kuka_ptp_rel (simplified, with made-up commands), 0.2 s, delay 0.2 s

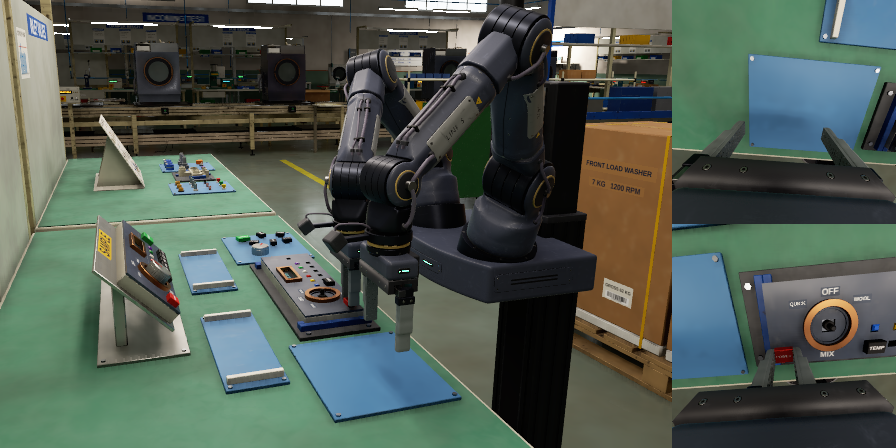R joints -45 68 3 75 -20 54 60, 405 186 874, -1 0 -100, 1 -100 0, 25. L joints 26 29 -3 94 -22 50 -15, 439 435 919, 0 0 -100, 1 -100 0, 110. Torso joints 538. Base. Camera 795 1245 1302, -31 -92 -24, -95 32 1

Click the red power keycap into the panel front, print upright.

R: PTP_REL {A1 0.12, A2 0.74, A3 -0.12, A4 -0.22, A5 -0.06, A6 -0.51, A7 -0.03}
R: GRIP(14.6)
L: PTP_REL {A1 0.03, A2 0.13, A3 0.01, A4 -0.21, A5 0.04, A6 0.11, A7 -0.06}
L: GRIP(110.0)
